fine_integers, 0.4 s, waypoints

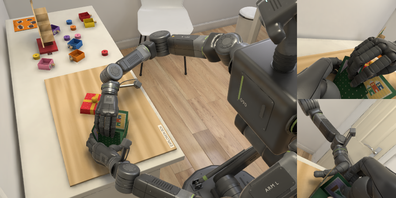R 535 -177 880, 25 43 -86, 27 83 49, 0, tips 15 40 124, 21 54 125, 4 51 124, -12 48 121, -28 50 109. L 542 -181 846, -44 -79 -43, -86 51 -6, 96, tips 15 28 113, 21 -113 119, 4 -109 124, -12 -108 121, -28 -106 101. Base. Camera 656 468 1664, -28 -67 -69, -93 37 1
53499,-17731,88047,4914,28259,7232,0,1507,3998,12385,2121,5397,12522,382,5096,12410,-1200,4761,12141,-2768,5011,10923,54188,-18067,84572,9976,-18350,7095,9600,1521,2808,11294,2109,-11278,11924,408,-10906,12350,-1219,-10815,12107,-2789,-10560,10111,0,0,0

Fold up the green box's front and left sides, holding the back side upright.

53476,-17612,87768,4888,28339,7206,0,1354,4638,12174,2071,4797,12306,404,4869,12302,-1162,4554,12047,-2711,5039,10879,54165,-17906,84815,9282,-17941,7619,9600,1532,2775,11295,2134,-11234,11944,407,-10894,12359,-1225,-10804,12115,-2801,-10567,10107,7,2,0
